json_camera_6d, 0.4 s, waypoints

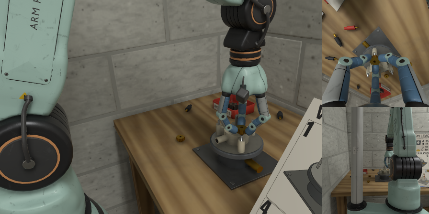R 183 45 564, 9 90 42, -66 -26 70, 19, tips 0 -19 145, 15 8 144, -15 9 144. Base. Camera 421, -9 -90 -42
{"arm": {"position": [0.183, 0.045, 0.564], "rotation": [-0.742, 0.344, -0.575, -0.664, -0.261, 0.701], "gripper": 0.019, "thumb": [0.000, -0.019, 0.145], "index": [0.015, 0.008, 0.144], "middle": [-0.015, 0.009, 0.144]}, "base": [0.000, 0.000, 0.000]}

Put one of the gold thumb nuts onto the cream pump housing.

{"arm": {"position": [0.184, 0.052, 0.567], "rotation": [-0.742, 0.344, -0.575, -0.664, -0.261, 0.701], "gripper": 0.004, "thumb": [0.000, -0.001, 0.136], "index": [-0.007, -0.004, 0.130], "middle": [0.008, -0.004, 0.130]}, "base": [0.000, 0.000, 0.000]}
